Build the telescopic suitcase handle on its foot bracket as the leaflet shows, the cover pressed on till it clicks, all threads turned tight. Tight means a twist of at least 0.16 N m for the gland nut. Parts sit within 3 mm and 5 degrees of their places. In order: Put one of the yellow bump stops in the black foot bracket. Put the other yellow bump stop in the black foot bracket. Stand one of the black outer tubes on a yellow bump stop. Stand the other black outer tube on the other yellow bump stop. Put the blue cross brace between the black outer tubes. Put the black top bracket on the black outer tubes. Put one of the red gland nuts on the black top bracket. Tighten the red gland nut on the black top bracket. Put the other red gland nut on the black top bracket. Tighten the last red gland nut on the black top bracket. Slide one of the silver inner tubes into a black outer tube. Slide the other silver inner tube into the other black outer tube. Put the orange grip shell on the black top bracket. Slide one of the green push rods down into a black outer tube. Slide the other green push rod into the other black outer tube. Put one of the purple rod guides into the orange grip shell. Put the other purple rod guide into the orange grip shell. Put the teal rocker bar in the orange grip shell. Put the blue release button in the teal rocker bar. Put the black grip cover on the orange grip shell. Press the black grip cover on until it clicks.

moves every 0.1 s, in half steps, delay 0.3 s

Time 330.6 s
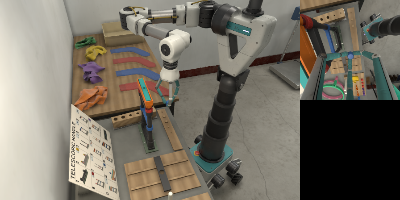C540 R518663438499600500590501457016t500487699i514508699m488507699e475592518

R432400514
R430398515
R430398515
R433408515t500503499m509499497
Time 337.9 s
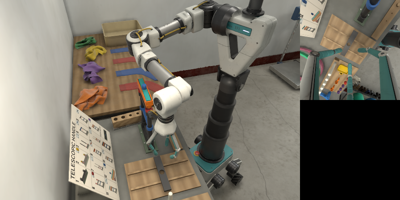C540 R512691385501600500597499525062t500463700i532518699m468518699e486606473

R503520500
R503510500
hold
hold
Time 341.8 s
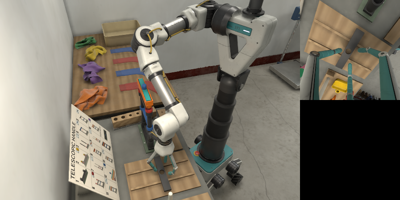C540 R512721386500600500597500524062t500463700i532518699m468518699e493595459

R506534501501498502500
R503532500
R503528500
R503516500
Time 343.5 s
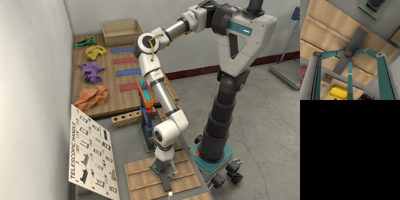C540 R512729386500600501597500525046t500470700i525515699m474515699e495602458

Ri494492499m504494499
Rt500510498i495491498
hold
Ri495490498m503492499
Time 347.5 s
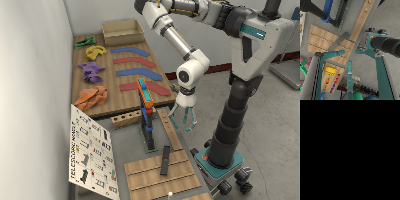C540 R536679413500600500599500512039t500474700i522513700m477513700e502562483

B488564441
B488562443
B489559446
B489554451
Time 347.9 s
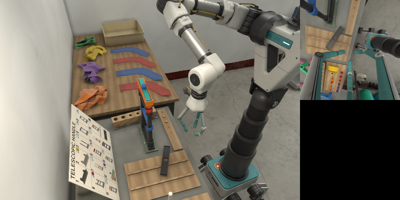C540 R546679406500600501600500494039t500474700i522513700m477513700e525562482

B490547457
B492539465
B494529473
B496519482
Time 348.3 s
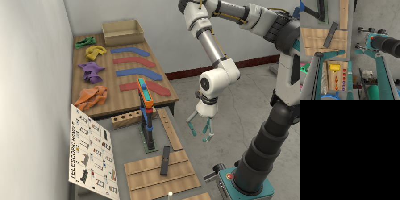C540 R554679399500600501598500478039t500474700i522513700m477513700e546562478

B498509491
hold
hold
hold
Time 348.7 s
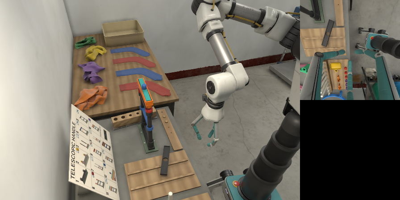C540 R558679394500600501595500469039t500474700i522513700m477513700e557562475

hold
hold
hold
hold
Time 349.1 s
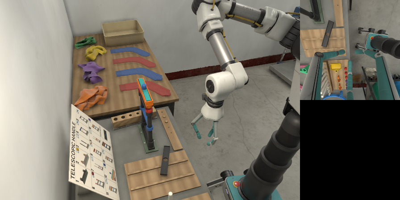C540 R557679395500600500595500469039t500474700i522513700m477513700e557562475

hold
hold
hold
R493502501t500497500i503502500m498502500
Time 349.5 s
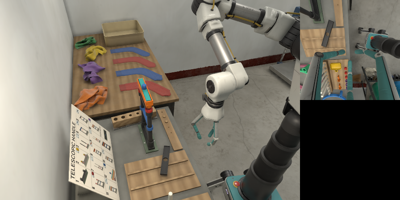C540 R558679395500600500595500469039t500474700i522513700m477513700e557562474

R481510505497498500500t500491500i508505500m493504500
R458528511496494501500t500489500i510506500m491505500
R437548517494492499500i507504500m493504500
R422564521492492499500
R414570523492492499500e496556527
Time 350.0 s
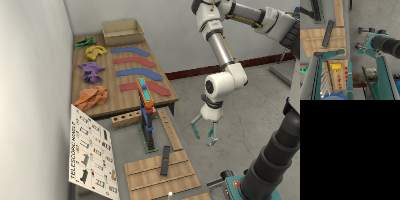C540 R556680395500600500595500470047t500470700i526515700m475515700e557563475

R412572525490490500500e496556521
R412572525492490499500e497552515
R412572525492490499500e495560507
R411572523491490502500e495560504
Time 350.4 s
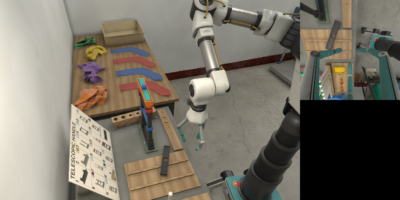C540 R543690399501600495597497474062t500463700i532519700m468519700e556571480

R421574520491492502500
R434574517494494502500
R461568509
R481558502498498501500
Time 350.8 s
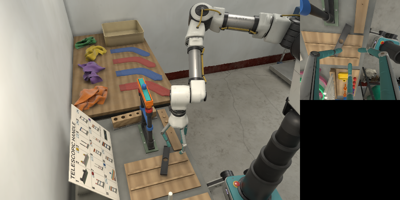C540 R527704403503599490598495481062t500463700i532519700m468519700e555582481

R496542498
R502526496
R503516495
R502508496
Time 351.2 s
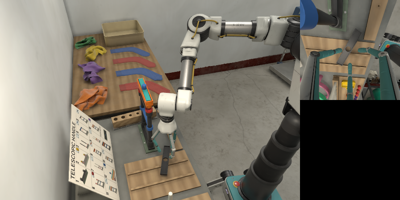C540 R517717405504599487599494484062t500463700i532519700m468519700e554592479

hold
hold
hold
hold
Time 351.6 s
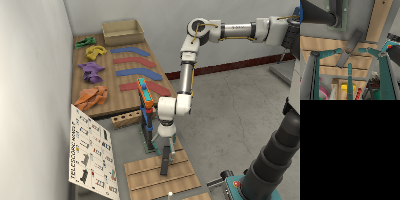C540 R517721405503599487599495484062t500463700i532519700m468519700e554595478

hold
hold
R503498497
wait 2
R502508496e498502491
R503518495e497514487
R503528495e502532496
R506534495e504548499
R505532496e506544501
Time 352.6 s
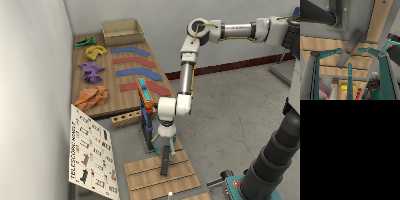C540 R517722405503599487599495484062t500463700i532519700m468519700e554595477

R502524496e504532499
R502514496
hold
hold
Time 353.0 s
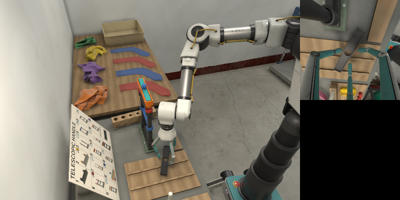C540 R518728404503599487599495484062t500463700i532519700m468519700e555601477

Rt500504500i497499500m503498500
Rt500509500i493496500m508496500
Rt500503499i497498499m503498499
Rt500507498i491495498m508495498
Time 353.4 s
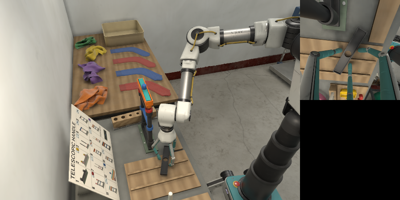C540 R518730404503599487599495484062t500463700i532519700m468519700e555603476

Rt500511498i487492497m513492497
Rt500511498
Rt500511498m509493498
Ri494493498m505493498
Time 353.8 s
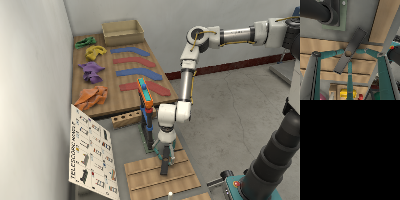C540 R518730404503599487599495484045t500470699i524515698m476514699e555603476

Ri495493498
Rt500510498i495492498m505492498
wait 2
R502478499i496492498m504491498
R504462502500502500500
R508456509503512500500i492494498m508494498
R516468520503524500500
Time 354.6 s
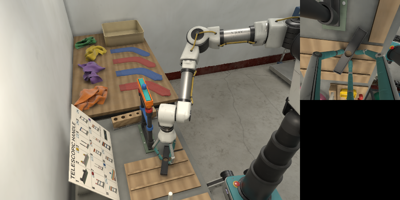C540 R518730404503599487599495484039t500471699i521514698m480514698e555603476

R521482529506536501500
R523492535506542501500i495494499m506493498e509488534
R524496537504544499500e508492529
R524498537504544499500
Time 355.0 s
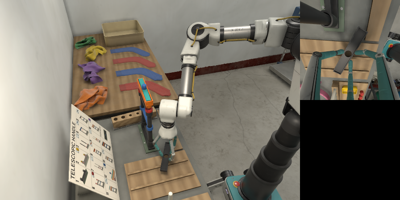C540 R519724405502599488597495478038t500471699i519513698m481514698e555599480

R524500537504544499500
R524500537507544499500i495493498m504492498
R526500538506546498500e519522543
R524498537506546498500e524528550
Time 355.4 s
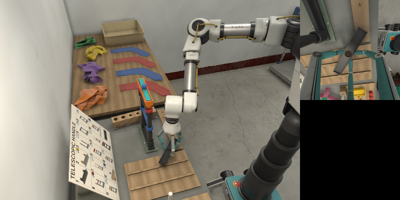C540 R522723412499600491588496452037t500471699i519514699m482514698e557597486

R526498538504546499500e522524544
R523498538504544499500
R524500537506544498500i496492498
R523500535505544496500
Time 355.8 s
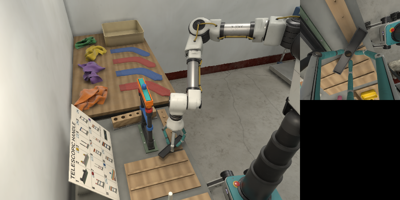C540 R527723419498600494571497429037t500471699i519514698m481513698e560600493

R523498535505544496500i494494498m506494498
R523500535505542496500
R520508528503536497500
R515516519503526497500
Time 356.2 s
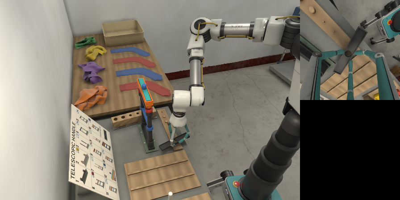C540 R531724427498600498548499412037t500471699i519513698m481513698e563602499

R508522509502514499500
R503522503
R502518499
R503510497
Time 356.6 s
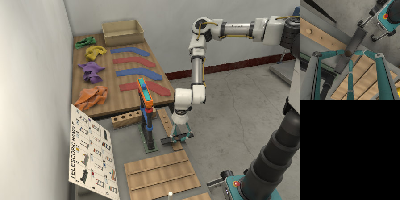C540 R534725433500600500526500404037t500471699i519514698m482514698e566604503

hold
R502500499
hold
hold
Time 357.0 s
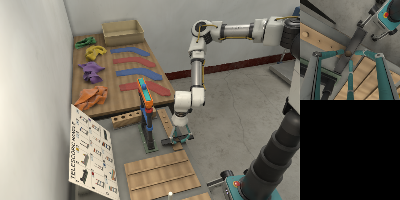C540 R534729433500600500524500403037t500471699i519514698m482514698e566606503

hold
R502502499
R500506497503500500500
R500508497
R500506497t500508498i496495498m504494498
Rt500503499i499498499m501498499
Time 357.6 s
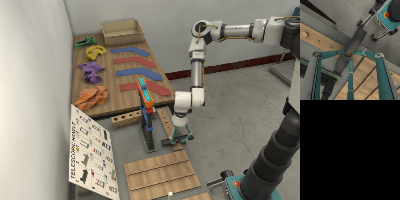C540 R534730433500600500524500403037t500471699i519514698m482514698e566606503

Rt500499500i501500500m499500500
Rt500499500i501501500m499501500
Rt500499500i502501500m499501500
Rt500498500i502501500m498501500
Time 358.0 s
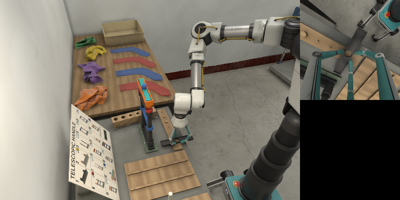C540 R534731433500600501524501403039t500470699i520514698m481514698e566607501

Rt500495500i506503500m493503500
Ri507503501m492502501
Rt500499500i506502501
Ri504500501m497500501
Rm498500500
hold
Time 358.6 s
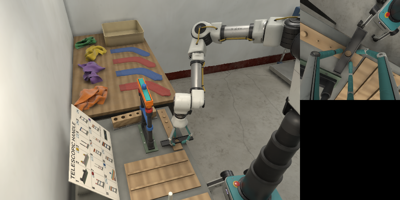C540 R534731433500600501524501403052t500465699i526517699m474517699e566607501

R502496499m499500500
R502494499
R502492499
R503492497
R503490497
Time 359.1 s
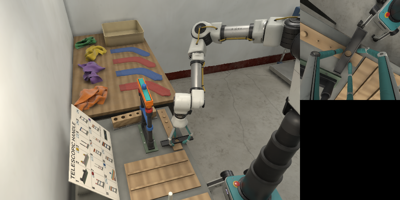C540 R534731433500600501524501403056t500465699i529517700m470517699e566607501

hold
hold
hold
R503480500e499482506
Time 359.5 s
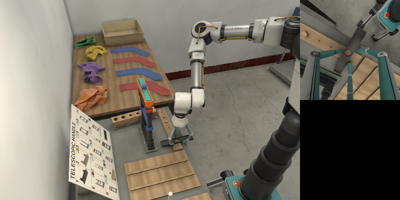C540 R534730433500600501524501403056t500466699i529517700m470517699e566607502

R506464501t500502500i497498500m502499500
R510460500507494505500t500508500i493495500m507496500
R517472499514486512500t500502500i499499500m501499500
R520482499521478519500t500505499i494496498m507496499
R526488500523474522500t500502500i498499500m502499500e497514490
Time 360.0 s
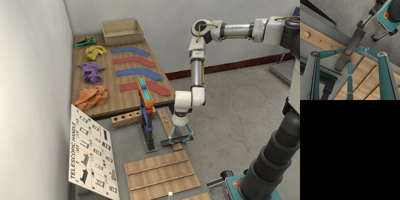C540 R534727433500600501524501403055t500466699i529517700m471517699e566604502

R528492500524472524500t500504500i496498500m504498500e502532493
R530496502524472527500t500503501i498499501m503498501e504538492
R530496502523472528500t500499500i500501500m500500501e509548495
R530496502521472529500t500504499i494497499m505497499e513550500
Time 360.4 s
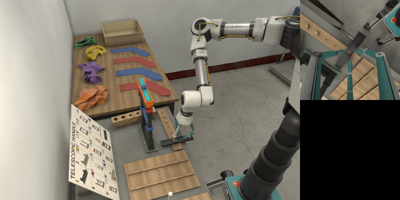C540 R537723434490599512535514407040t500473699i522513699m477513699e564603501

R531498503519472531500t500503500i499499500m501499500e522564505
R529498505518472532500t500503499i497498499m505497498e530572509
R532498505518472532500t500500501i502501501m499501501e539578517
R532498505516472533500e543576519
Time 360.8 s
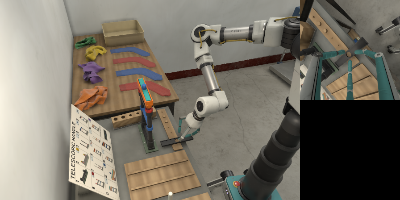C540 R540722435471593522546534418036t500475699i520512699m479512700e566611499

R532500508515472534500m498501501e545568518
R530502509513472536500e550566521
R529502507510472535500e557562526
R529504507510472535500e562560530
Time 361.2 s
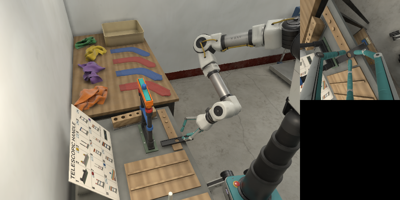C540 R544721437449583524551552432032t500477700i519511700m481511700e572625501

R529504507512472534500e558552528
R528504509515472532500e554544523
R529506507518470529500e553540521
R528506509521470529500e556538522
